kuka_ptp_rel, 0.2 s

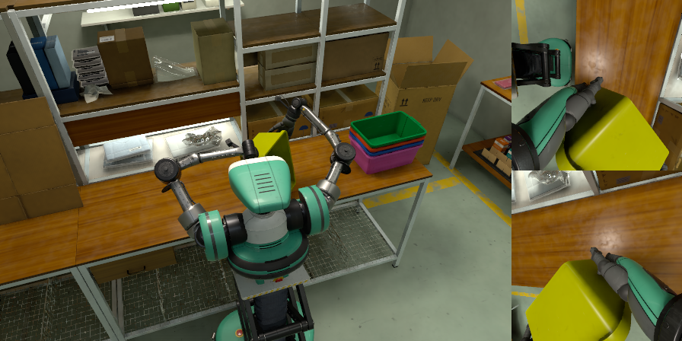R joints 119 51 -87 73 -53 100 -109, 511 -198 305, -51 73 -46, 56 -12 -82, 0, tips 65 95 80, 23 80 104, 5 87 112, -13 78 105, -32 68 91. L joints 133 24 -83 117 -79 85 49, 395 -68 302, 69 -57 -45, 20 -45 87, 0, tips 64 -96 80, 23 -80 105, 5 -85 111, -13 -78 105, -32 -68 91. Torso joints 216. Base. Camera -893 286 1401, 73 -20 -65, -29 -96 -3

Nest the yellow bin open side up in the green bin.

R: PTP_REL {A1 -3.87, A2 0.17, A3 0.59, A4 0.67, A5 0.47, A6 -4.97, A7 -2.50}
R: SET_middle({middle_x -0.2, middle_y -0.9, middle_z -0.7})
L: PTP_REL {A1 -0.33, A2 -0.56, A3 -3.60, A4 1.58, A5 -3.90, A6 0.90, A7 -0.28}
